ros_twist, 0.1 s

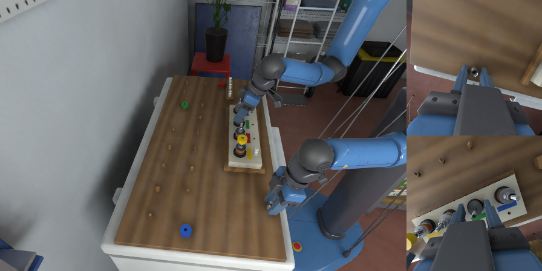R 458 -36 94, 33 -7 -94, -23 -97 -1, 46. L 361 299 35, 23 3 -97, 13 -99 0, 30. Base. Camera 541 684 654, 5 -72 -69, -100 -10 2

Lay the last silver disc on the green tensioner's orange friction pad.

right_twist: {linear: {x: 0.000, y: 0.000, z: 0.000}, angular: {x: 0.00, y: 0.00, z: 0.00}}
right_gripper: {position: 0.046}
left_twist: {linear: {x: 0.000, y: 0.000, z: 0.000}, angular: {x: 0.00, y: 0.00, z: 0.00}}
left_gripper: {position: 0.012}
cmd_vel: {linear: {x: 0.000, y: 0.000}, angular: {z: 0.00}}
